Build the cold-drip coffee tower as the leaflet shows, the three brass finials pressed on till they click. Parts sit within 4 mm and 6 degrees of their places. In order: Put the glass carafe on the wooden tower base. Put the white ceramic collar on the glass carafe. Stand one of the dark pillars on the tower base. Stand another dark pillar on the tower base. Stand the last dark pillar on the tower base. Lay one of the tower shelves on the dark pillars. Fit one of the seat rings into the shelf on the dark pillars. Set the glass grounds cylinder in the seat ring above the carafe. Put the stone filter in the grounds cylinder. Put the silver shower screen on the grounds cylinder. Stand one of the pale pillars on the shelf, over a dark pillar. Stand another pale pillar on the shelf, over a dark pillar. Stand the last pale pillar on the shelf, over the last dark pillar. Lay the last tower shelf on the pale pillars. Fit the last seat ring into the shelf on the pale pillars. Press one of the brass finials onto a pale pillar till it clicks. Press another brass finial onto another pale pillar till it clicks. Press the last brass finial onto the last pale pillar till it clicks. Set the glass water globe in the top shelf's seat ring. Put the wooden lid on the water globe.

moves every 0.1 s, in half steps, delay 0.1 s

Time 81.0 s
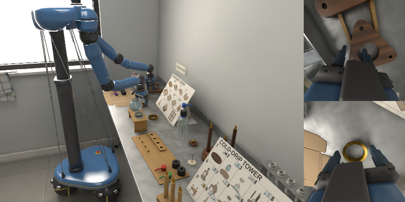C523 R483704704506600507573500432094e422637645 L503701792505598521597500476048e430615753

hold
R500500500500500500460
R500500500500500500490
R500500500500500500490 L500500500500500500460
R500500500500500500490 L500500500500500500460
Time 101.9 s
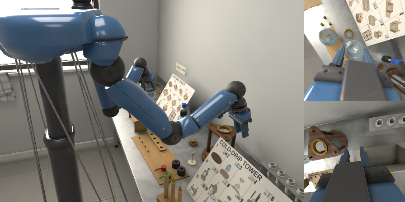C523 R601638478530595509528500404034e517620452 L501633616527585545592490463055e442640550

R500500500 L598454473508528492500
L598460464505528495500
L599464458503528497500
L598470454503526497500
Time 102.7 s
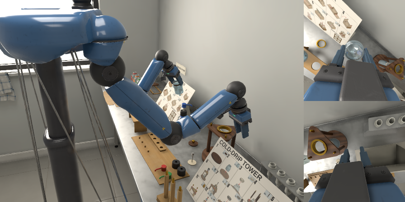C523 R601638477530595509528500404034e516621452 L544618598548581534569490428055e467632556

L586490432501526502500
L582490427499526504500
L577492424500524506500
L575496421500524506500
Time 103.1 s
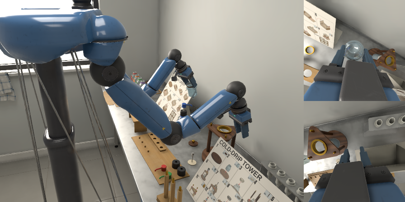C523 R601638477530595509528500404034e516621452 L563616582551583525553492416055e478626553

L570498418500524506500
L567500415500524508500
L562502412500524508500
L557504409500524508500
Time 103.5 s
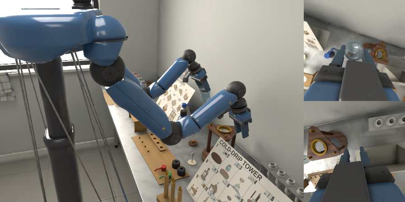C523 R601638477530595509528500404034e516621452 L579617563549586516538495407055e489619547

L552506406499524511500
L548510405499522511500
L543514402501522510500
L536518400501522512500
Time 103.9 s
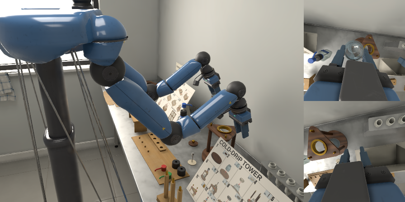C523 R601638477530595509528500404034e516621452 L590619542544590507521498402055e497611539

L528524402501522512500
L520530416501518512500
L512532441500512508500
L504526468499508504500
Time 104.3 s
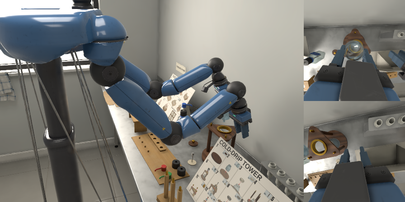C523 R601638477530595509528500404034e516621452 L596625522535594502506500400055e503604530

L499512490
L498502499
L498498501500500500500
hold
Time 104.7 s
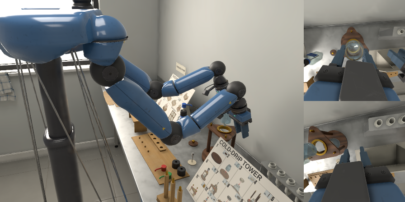C523 R601638478530595509528500404034e516621452 L597628520534594501504500400055e503603529

L500502500
L499516498
L499524498
L500526500
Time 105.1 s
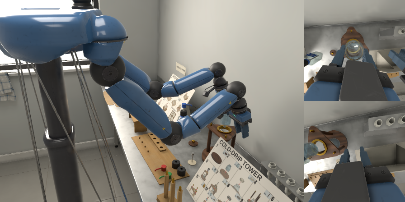C523 R601638477530595509528500404034e516621452 L597630519534594501504500400055e503604529

L498530501
L498536501499500498500
L498540501
L500540500
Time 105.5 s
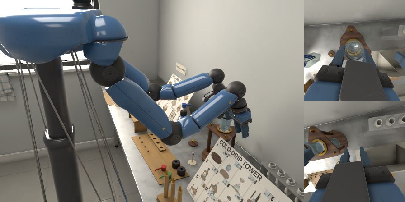C523 R601638477530595509528500404034e516621452 L597638519535594501504500400055e501606529

L500542500
L498542499
L498538499
L500534500
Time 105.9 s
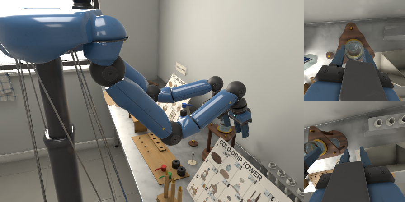C523 R601638477530595509528500404034e516621452 L597648519535594501504500400055e499609529

L500526500
hold
hold
hold
hold
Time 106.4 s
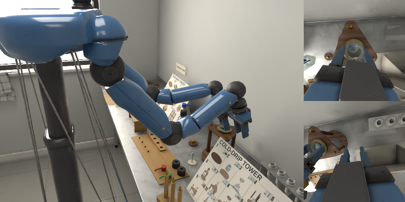C523 R601638477530595509528500404034e516621452 L597652519535594501504500400055e498610529

hold
L498498501
hold
hold
L500498500500500500515
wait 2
L498500501
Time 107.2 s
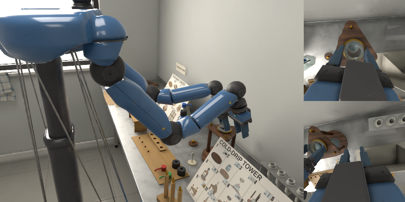C523 R601638477530595509528500404034e516621452 L597652519535594501504500400070e498610529

R498498501 L498498501
R486484495501500498500 L498482501
R471470491502500493500 L499462502500500500510
R466466490502500491500 L489448521500496500500
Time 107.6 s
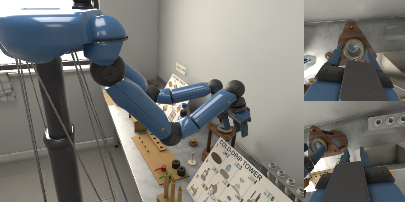C523 R599636477532594510528500404034e516621452 L597649520535594501504500400076e498610529

R466470490502500493500 L477446545500492500500
R478480495 L465456565500488500500
L457466575500486500500
L450474577501486502500
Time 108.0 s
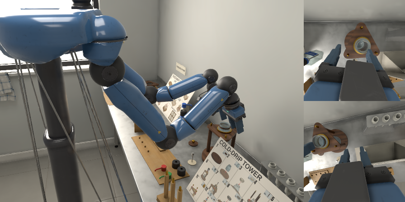C523 R594630475536593511528501404034e512624451 L591638530535594503511500401080e497612533

R502500499 L447478574501486502500
L443480568500486500500
L439482561498486501500
L448486547498488501500
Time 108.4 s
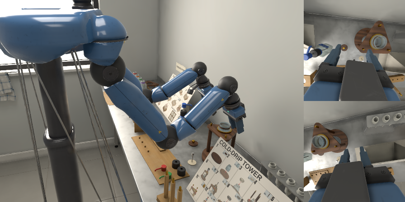C523 R594631475535593511528501404034e512624451 L579634546534594507521499402080e490618540

L463492532501492502500
L480496518
hold
hold
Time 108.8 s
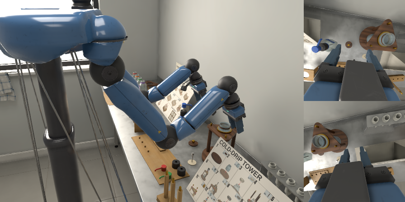C523 R594630475535593511528500404034e512624451 L572632552534594508526499403080e486622543

L500500500
hold
B500503500
B500509500
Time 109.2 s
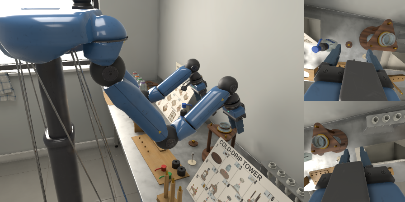C523 R594630475535593511528501404034e512624451 L572632552533594508526499403080e486622543

B500515500
B500522500
B500528500
B499534500
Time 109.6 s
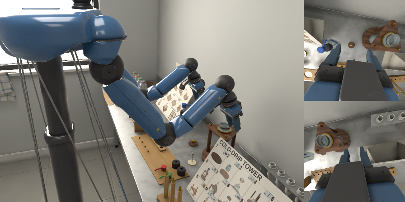C523 R592631482535593511528501404034e510624456 L570632559533594508526500403080e485622549

B499538500
B500543500
B500548500
B499552499
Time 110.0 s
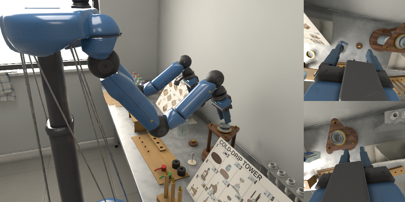C523 R586630499535593511528501404034e505624472 L564632577533594508526499403080e480622565

B499555499
B500558500
B500561500
B499563500
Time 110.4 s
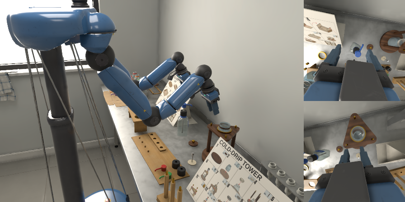C523 R579630523535593511528501404034e498624496 L557632601533594508526499403080e473622588

B499564500
B499565500
B500564499
B500564499
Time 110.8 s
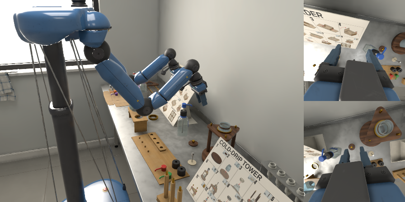C523 R570630551535593511528500404034e489624523 L548632628533594508525499403080e464622615

B499563500
B499561500
B499558500
B500555500
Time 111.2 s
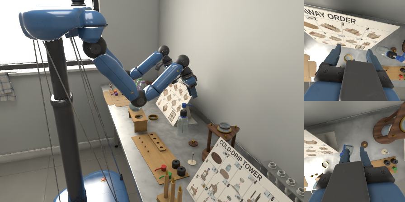C523 R562630577535593511528500404034e481624550 L540632655533594508525499403080e456622642

B500551500
B500547500
B499543500
B499538500
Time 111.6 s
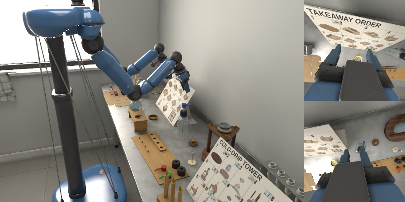C523 R556630599535593511528500404034e474624572 L534632676533594508525499403080e449622664

B500532499
B500526500
B500521500
R501502496500500500500 B500515500
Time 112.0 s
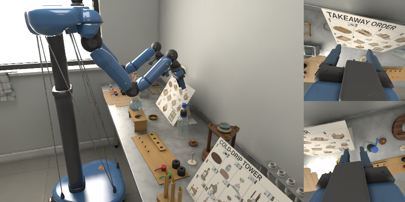C523 R551630612535593511528500404034e470624586 L530632690533594508525499403080e445622679

B500508500
hold
R501498496
hold
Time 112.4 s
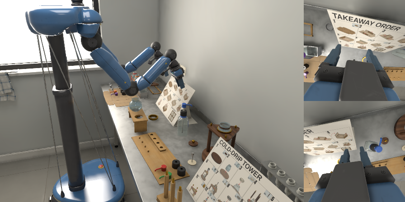C523 R551630615535593510528500404034e469624590 L529632692533594508525499403080e444622683

hold
hold
hold
R499502502 L499502502
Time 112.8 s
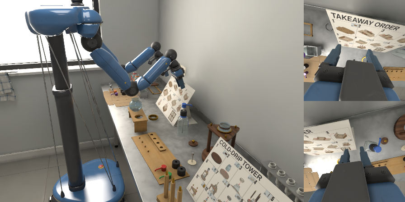C523 R551630614535593511528500404034e469624590 L529632692533594508525499403080e444622682

R500512500e500512500 L499512498e500512500
R499528498e500528500 L499528498e500530500
R499542498e500540500 L499542498e500540500
R500550500e496544499 L500550500e496544499
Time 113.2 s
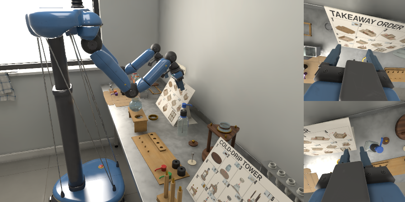C523 R551635615535593511528500404034e469627590 L529637692533594508525499403080e443625683

R500546500e496542499 L500546500e496542499
R500538500e500538500 L501538502e500538500
R500536500e502538499 L500534500e502538499
R498538501e500540500 L500536500e502540499
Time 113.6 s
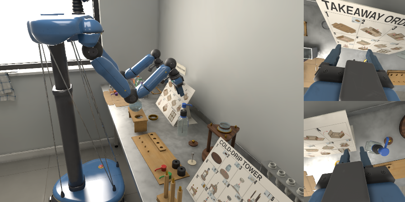C523 R551645615535593510528500404034e468637590 L529647692533594508525499403080e443634682

R498538501e500540500 L500538500e500540500
R500530500e504536501 L500532500e502538501
R500516500e507526502 L500516500e506526500
hold
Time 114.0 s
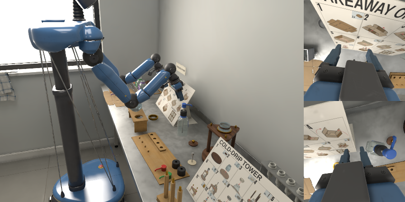C523 R551653615535593510528500404034e468645590 L529654692533594508525499403080e443643683

hold
L498500499
hold
hold
